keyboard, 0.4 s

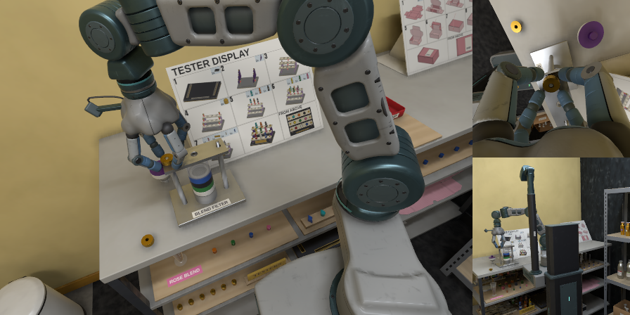R -190 371 404, 0 100 0, 66 0 75, 38, tips 0 -29 158, 29 0 158, 0 28 157, -29 0 158. Base. Camera 553, -7 69 72, 99 11 0

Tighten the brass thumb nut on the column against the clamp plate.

> r2 q29
